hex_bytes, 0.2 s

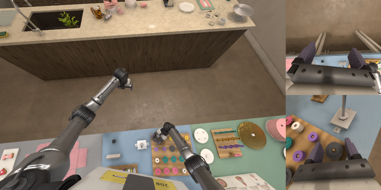R 110 960 -48, -63 55 -55, -66 0 75, 62. L -142 730 353, 0 100 0, 99 0 -15, 94. Base. Camera 1002, 0 93 36, 100 0 0

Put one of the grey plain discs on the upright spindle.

800800800800800800882800800800800800800000800800800
